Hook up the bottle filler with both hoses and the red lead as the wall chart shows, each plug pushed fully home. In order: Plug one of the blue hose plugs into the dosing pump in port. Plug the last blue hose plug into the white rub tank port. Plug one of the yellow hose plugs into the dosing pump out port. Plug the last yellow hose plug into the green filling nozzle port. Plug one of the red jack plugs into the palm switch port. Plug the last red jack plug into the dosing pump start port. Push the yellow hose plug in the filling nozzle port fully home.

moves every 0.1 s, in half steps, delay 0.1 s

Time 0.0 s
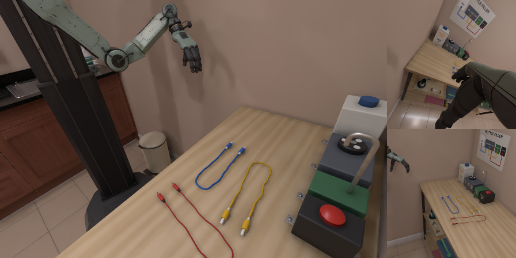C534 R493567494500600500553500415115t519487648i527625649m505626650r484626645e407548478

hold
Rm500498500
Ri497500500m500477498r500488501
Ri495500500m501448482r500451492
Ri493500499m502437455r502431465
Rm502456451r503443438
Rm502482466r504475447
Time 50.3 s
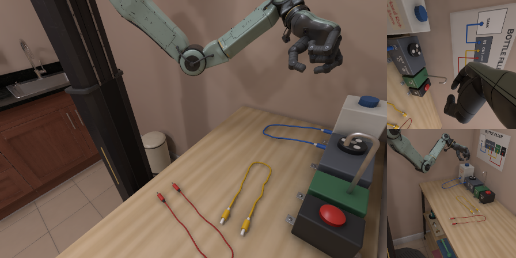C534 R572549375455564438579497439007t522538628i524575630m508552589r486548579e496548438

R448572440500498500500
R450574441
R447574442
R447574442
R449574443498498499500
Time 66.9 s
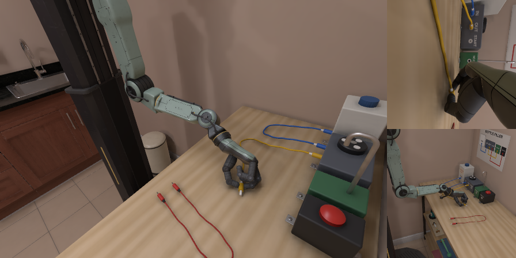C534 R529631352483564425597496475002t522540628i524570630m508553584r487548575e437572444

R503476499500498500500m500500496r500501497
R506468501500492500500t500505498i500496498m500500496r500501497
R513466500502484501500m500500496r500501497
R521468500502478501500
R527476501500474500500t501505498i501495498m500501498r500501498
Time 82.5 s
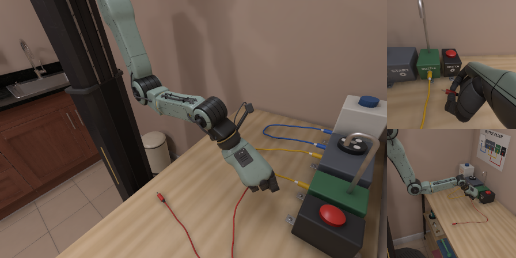C534 R544615346540589522526511404000t522543628i525567630m508554575r486552568e451568426

R509504491501536503500
R509504491501536503500
R507504490502538501500
R507506490502538501500
R506506489501536503500
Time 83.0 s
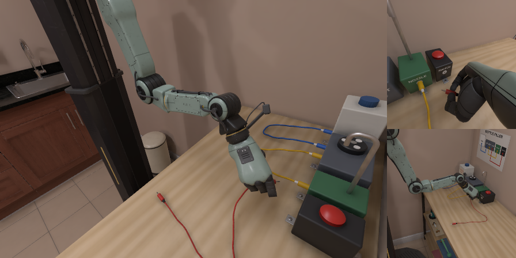C534 R547616343544589508491513401000t522543628i525567630m508554575r486552568e456567426

R505506487501536503500
R505508487504538502500
R505510487504538502500
R506508485502536501500
R505508482502536501500
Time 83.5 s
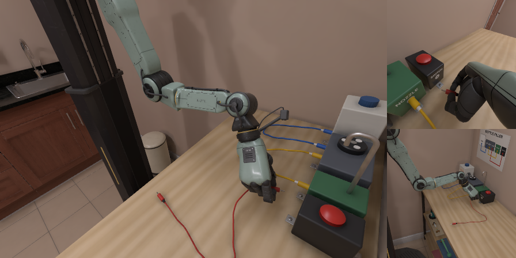C534 R548619338544590494457515411000t522543628i525567630m508554575r486552568e464564423

R504510480502536501500
R505510482502536501500
R504510484503532499500
R504506484503526499500
R501504489502518501500t503515492i503485491r500500499
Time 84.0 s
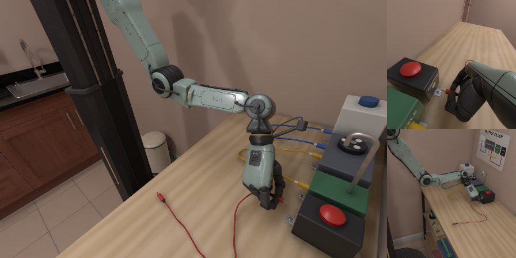C534 R549621333541590482431517429000t522543628i525567630m508554575r486552568e474558417

R501502494502510501500t502512494i502488493
Rt502508496i501492495m500501499
R500500500i502492496
R499502502499500502500
Rt501508496m500500501
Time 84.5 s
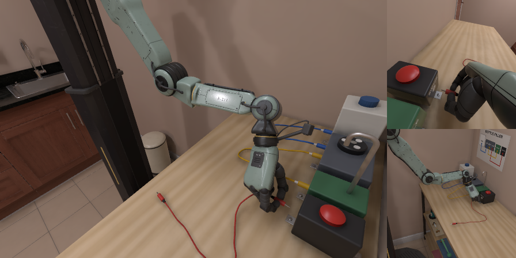C534 R549622332539590481428517433000t523542628i525567630m508555575r486552567e476556416

hold
R501498498
R505500496
R509500491499500497500
R516500488497498496500
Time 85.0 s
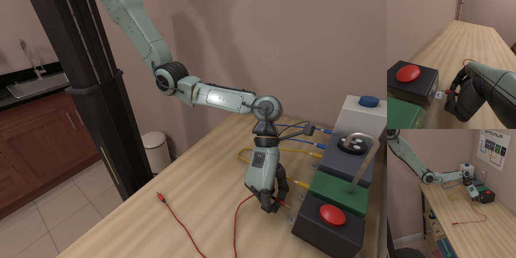C534 R550622331539590481428517433000t523542628i525567630m508555576r486552567e477555415

R516500488
R512500490
R509500491
R509498491
R508500493
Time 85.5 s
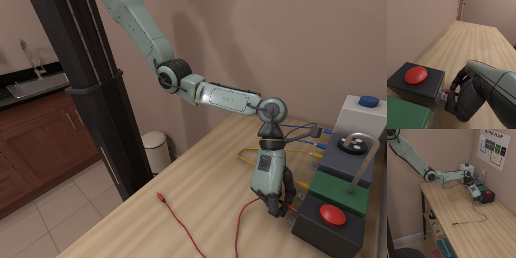C534 R554622328540589480429517432000t523542628i525567630m508555576r486552567e481552412

R505500496
R505498496t501509496i501491495r500500501
Rt502512494i502489493
Rt502513493i502487492
R504500497t503515492i503485491
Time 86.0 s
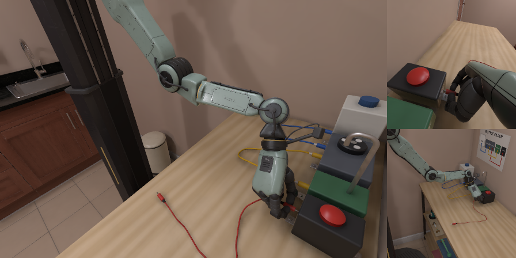C534 R554622327540589480429517432000t522542628i525567630m508555576r486552568e482552412

Rt503517491i503484490
R504500497t504518490i504483489
R507500495
R511498492
R512498490
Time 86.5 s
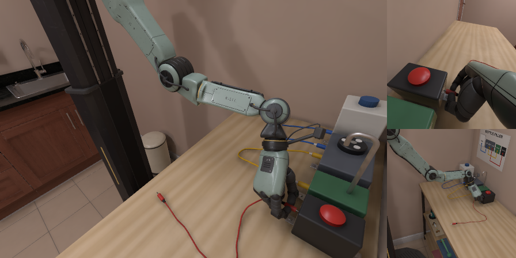C534 R555622327540589480429517432000t523543628i525567630m508555576r486552568e483551411

R513498489
R514498487
R517498486
R517498486
R516498488
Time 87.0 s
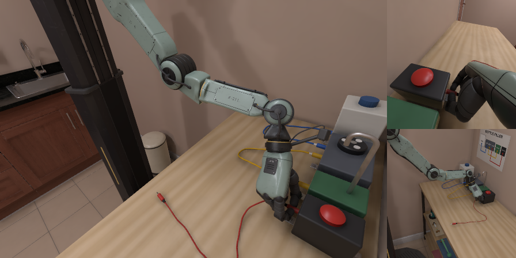C534 R556622326540590480429517432000t521543627i525567630m508555576r486552568e485548409

Rt504517491
hold
hold
hold
R505498498
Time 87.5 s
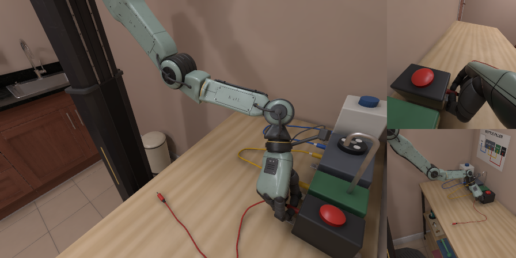C534 R556622326540589480429517432000t521543627i525567630m508555576r486552568e485548409

R497498505
R496498507
R497498505t502516492i503484491
Rt502517491i503484490
Rt502518490i503483489
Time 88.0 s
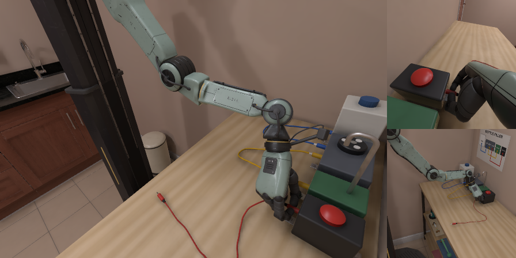C534 R556622326540589480429517432000t522543628i526568631m508555576r486552568e483550411

Rt501513493i501486492
R499498502t500504498i500495498
R497496501t500499500i501500500
R494488503i501501500
R491480504t500499499
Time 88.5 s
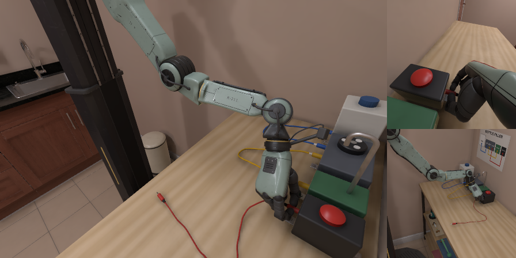C534 R555621326540589480429517432001t522542628i526569631m508555576r486552568e483551411

R485474503498496499500t500498500i500501500
R478472504500488500500t500496500i499504500m500499503r500499503
R470478505500480500500t500495501i498506500m500498508r500497507
R466488504497474501500t500497500m500498509r500497508
R463494505497466501500t500499500m500499509r500499506
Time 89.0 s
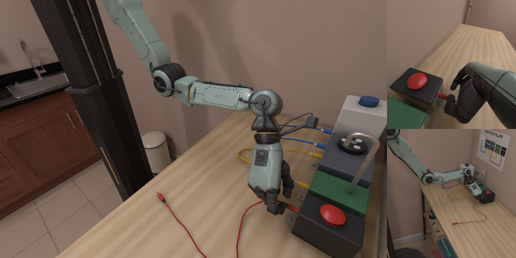C534 R549615328542589485439516422007t522537629i524574631m508552583r487549574e472558416

R462498507497462501500r500500505
R459500505497462501500
R459502505498462499500m500500502
R461502504498462499500
R463500505498462499500
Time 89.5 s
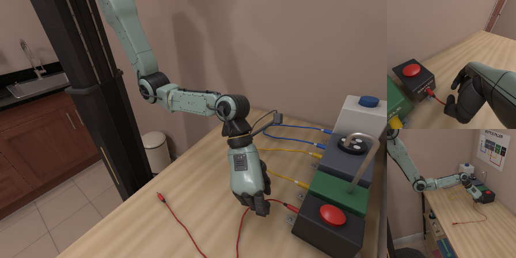C534 R539615330545589498468514406007t522537628i524575631m508552589r487549579e459565421

R463500505498462499500
R461502504498462499500
R461502504498462499500
R462502507498462499500
R463502505498462499500
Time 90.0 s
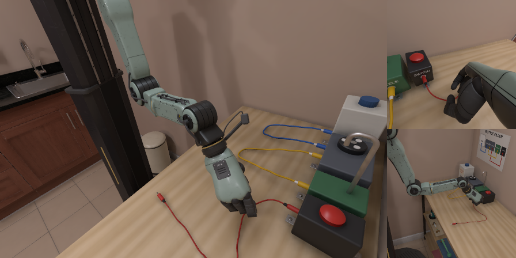C534 R527615332543589514508512401007t522537628i524575631m508552589r487549579e447568424

R461504504498462499500
R461502504498464499500
R463502505498462499500
R463502505498462499500
R463502505498462499500
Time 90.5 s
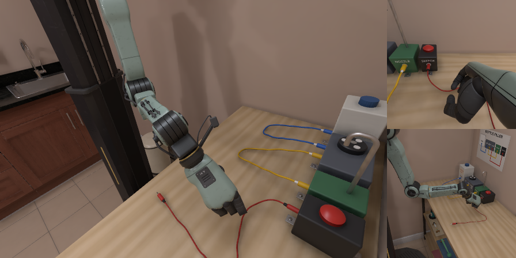C534 R516615334536589527543510410007t522537628i524575631m508552589r487549579e443568422

R465504506498462499500
R465504506498462499500
R463504505499462497500
R463504505501462498500
R463506505500462500500
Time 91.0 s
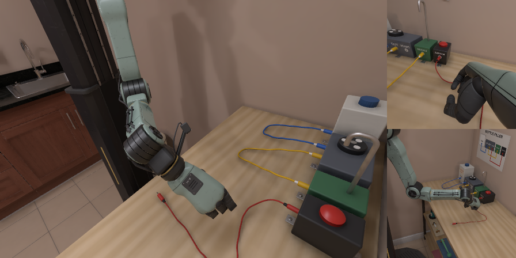C534 R507617336527589536570507429007t522537628i524575631m508552589r487549579e441567417

R466504504498462499500
R465504506501462498500
R464504508501462498500
R465506506500462500500
R465506506500462500500
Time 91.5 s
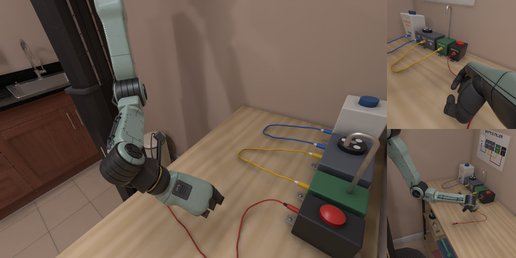C534 R495618338512590543593505463007t522537628i524575631m508552589r487549579e440562405

R465506506501462498500
R465506506501462498500
R465506506501462498500
R464508508501462498500
R466508509500462500500
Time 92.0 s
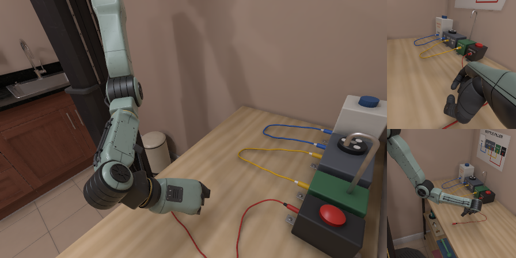C534 R484620340498589545600503499007t522537628i524575631m508552589r487549579e441556394

R467508507500462500500
R467510507501462498500
R467510507503462499500
R467510507502462501500
R468512508500462500500
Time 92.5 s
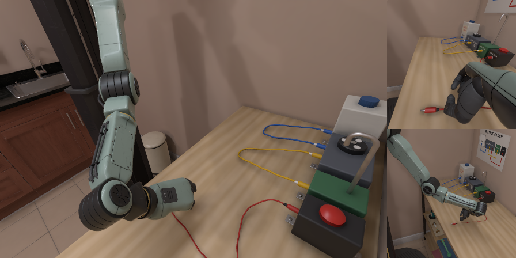C534 R474623342483589542594501535007t522537628i524575631m508552589r487549579e442549384

R471512507501464498500
R476512507500470500500
R482508504500478500500
R489506503500486500500
hold
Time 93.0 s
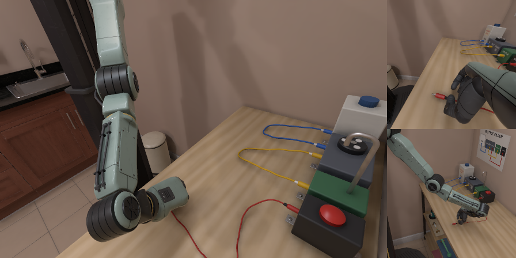C534 R468626343475589537583499556007t522537628i524575631m508552589r487549579e444545379

hold
hold
R497502505
R492506511
R486510517
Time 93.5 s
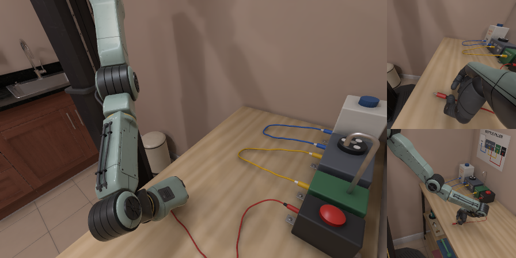C534 R467627344474589537582500557007t522537628i524575631m508552589r487549579e444546380

R481512522
R484518521
R490520515
R494518506502498501500
R497516501
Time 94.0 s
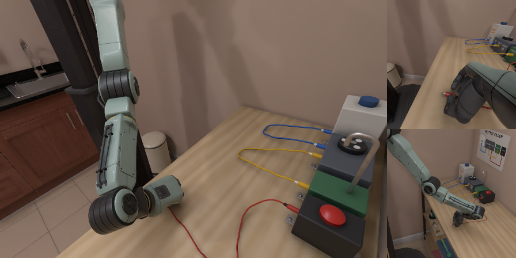C534 R463631349474589537582500558007t522537628i524575631m508552589r487549579e442549384

R500512500
R500510500
hold
Rt500500501
Ri500501500
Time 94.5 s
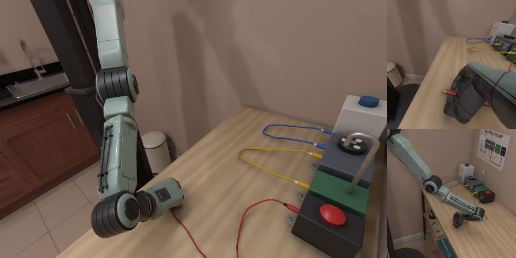C534 R463633349474589537581500558007t522537628i524575631m508552589r487549579e443548382

hold
Rt499501501i500498500
Rt499504500i500495500
hold
Ri500495500
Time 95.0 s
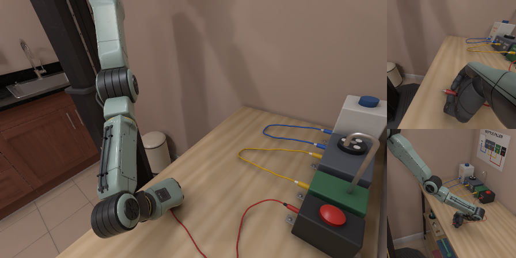C534 R463633348474589537581500558003t523540628i524572631m508552589r487549579e443548382

Ri500495500
Rt499498501i500499500
Rt500505498i501495497m500500498r500500499
Rt501512494i502489493m500500496r500500496
Rt502518491i504484490
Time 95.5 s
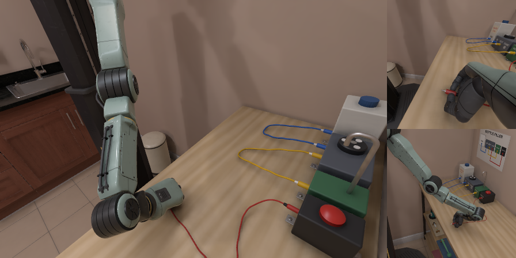C534 R463633348474589537581500558000t523542627i525568629m508552587r487549578e443548382

R503496499i503485491m500500496r500500497
R505488498t502518491i504484491m500500496r500500497
R513476498500504500500t501516492i503485492m500500496r500500497
R521470500499508502500t501512494i502488494m500500496r500501497
R531468505499514502500t501508496i502492496m500500496r500501497
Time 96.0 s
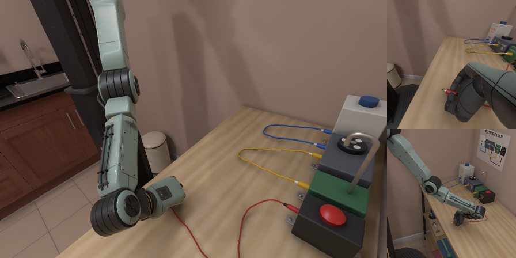C534 R465630348474589537583500556000t523543628i525567630m508552581r487549573e443549383

R543470512497522501500t501510495i502490495m500500496r500501497
R553478519498530504500t501513494i502488494r500501497
R559484525497534505500t501514492i502486492m500501498r500501497
R561486526497536505500t502516491i503485491r500501498
R560486528498538504500t502518490i501483489m500502499
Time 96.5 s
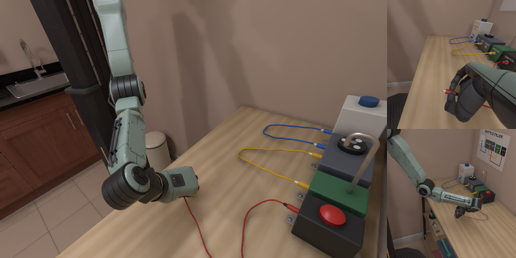C534 R481622353482590541595506530000t522542628i530567630m508553576r486551567e443559399

R558486527498538504500
R559488525498538504500t504520489i501482489
R557488524498538504500
R556488523500538504500
R556490523499538506500
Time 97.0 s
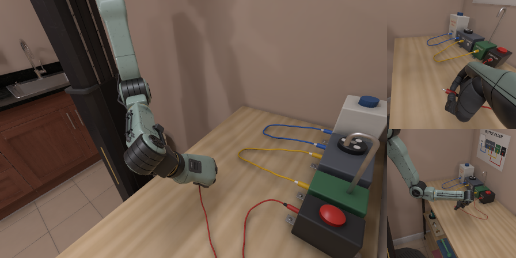C534 R498619360493590544599511494000t522543628i525567631m508554576r486551567e443566414

R553492524499536506500
R553492524500536504500
R552492521500538504500
R550492520500538504500
R550494520500536504500
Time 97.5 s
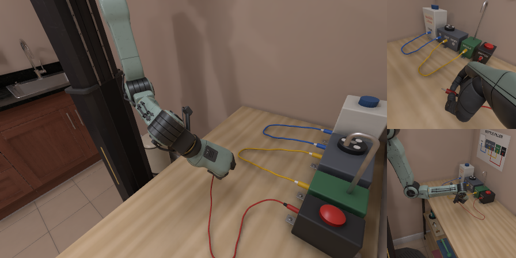C534 R513616366503590544590517460000t522543628i525567631m508554576r486551567e443569425

R550494520503536504500
R550494518503536504500
R548496517502538505500
R548496517502538505500
R546496516503536504500
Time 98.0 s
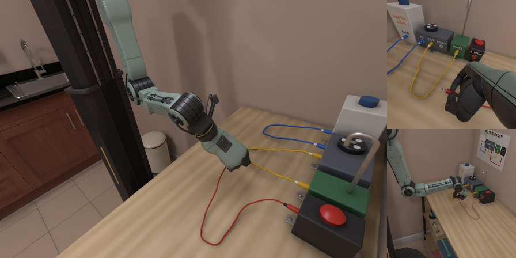C534 R527615371514589543569523431000t522543628i525567631m508554576r486551567e443570432

R546498516503536504500
R545498513503538504500
R543498512503538504500
R543500512505536503500
R544502510505536503500
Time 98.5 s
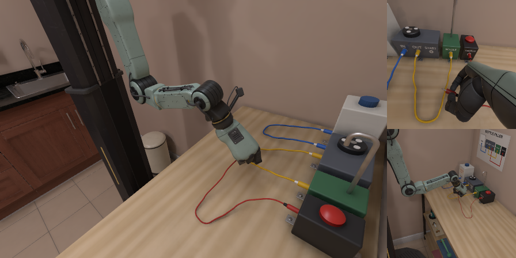C534 R540614375525588540540528413000t522543628i525567631m508554576r486551567e446570434

R544502508505536503500
R544500508505536503500
R542502507505538503500
R541504504505538503500
R542504502506536501500
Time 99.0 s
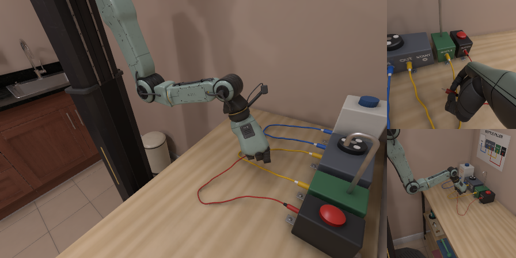C534 R553615377536587533506534406000t522543628i525567631m508554576r486551567e454568433

R543504500504536500500
R541506499504536500500
R540506497506536501500
R540508494506536501500
R540508494507538499500
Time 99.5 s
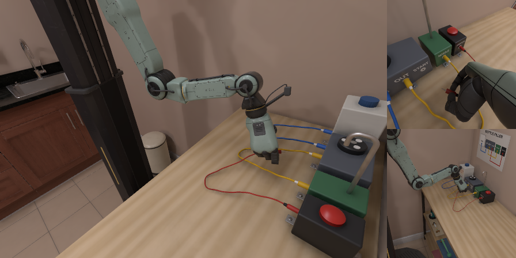C534 R565617376546586524473539412000t522543628i525567631m508554576r486551567e466564430

R539508491505538498500t505519489
R538510489505536498500
R537512486505536498500
R536510483505536498500
R533510481505532498500
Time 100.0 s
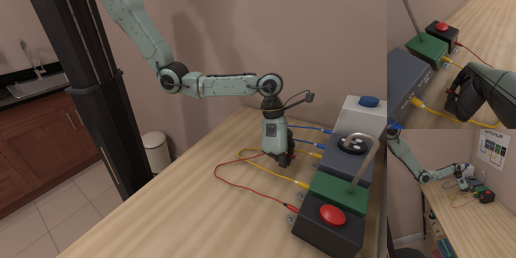C534 R576620372553584511445544429000t523543628i525567631m508554576r486551567e481557425

R527508483504528497500
R518506487503520499500
R510504494502512501500
R504502497500506500500t503518491i503484491
Rt503514493i503488493m500500499r500501499
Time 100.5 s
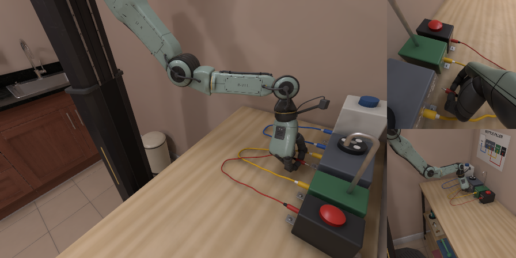C534 R581622368556583504434546441000t523543628i525567631m508554576r486551567e488551423

Rt502509496i501491496
R500498500
hold
Rr500500501
hold
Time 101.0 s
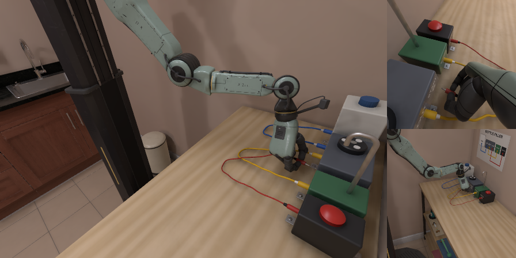C534 R580622368556583504434546440000t524543629i524568631m508554575r486552567e488551423

R504500497504496502500
R508500493510490503500
R510500490513486505500
R512500486513484505500i502490495m500500501
R512500486512488504500t502512494i502488493
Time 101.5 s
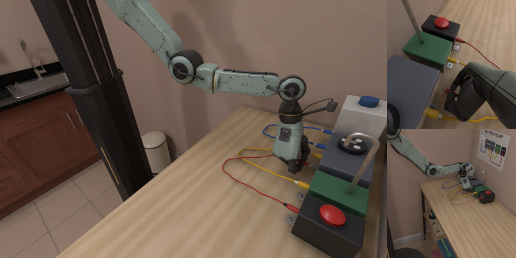C534 R583622367552584516439550438000t524543629i524568631m508554575r486552567e493546418

R510498490505494503500t502514493i503487492
R508498493t502516492i503485491
R508498493t502513493i502488493m500500499
R508498493t502509496i500491495r500500499
R506500494
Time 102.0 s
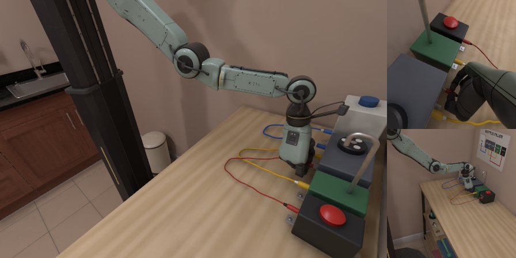C534 R585622365550584519440550438000t523543629i524567631m508554575r486552567e497541414

R505500496t503511494i502490494
Rt503513493i502487493m500500501r500500501
Rt503515492i502486492
Rt503517491i503484491
Rt504519489i504482489
